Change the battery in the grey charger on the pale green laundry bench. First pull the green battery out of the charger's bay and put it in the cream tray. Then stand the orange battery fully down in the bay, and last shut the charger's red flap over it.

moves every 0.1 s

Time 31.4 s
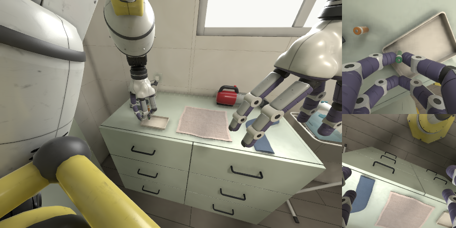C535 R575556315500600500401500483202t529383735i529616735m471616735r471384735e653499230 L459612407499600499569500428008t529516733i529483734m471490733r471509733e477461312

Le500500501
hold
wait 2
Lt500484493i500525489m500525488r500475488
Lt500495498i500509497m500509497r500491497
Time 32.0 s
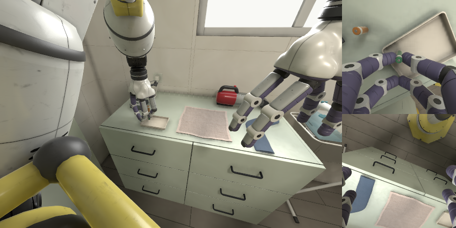C535 R575556315500600500401500483202t529383735i529616735m471616735r471384735e653499230 L459612407499600499569500428008t529516733i529483734m471490733r471509733e477461312

Lt500501500i500499500m500499500r500501500
Lt500503500i500497500m500497500r500503500
Lt500504500i500495500m500496500r500505500
Lt500517500i500483500m500481500r500520500
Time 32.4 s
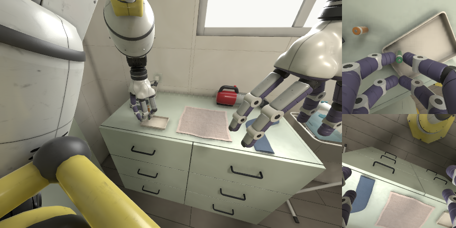C535 R575556315500600500401500483202t529383735i529616735m471616735r471384735e653499230 L459612407499600499569500428014t529520734i529480734m471487734r471512734e477461312

Lt500517500m500481500r500520500
Lt500509500i500491500
hold
hold
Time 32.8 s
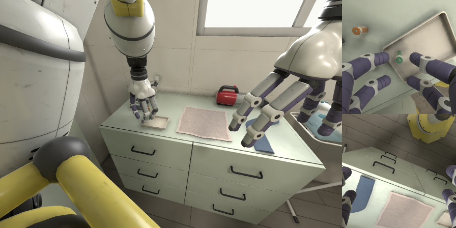C535 R575556315500600500401500483202t529383735i529616735m471616735r471384735e653499230 L459612407499600499569500428041t529534734i529467734m471468734r471532734e477462312

Lt500499501
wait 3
L501499500
L501497500
L500494500
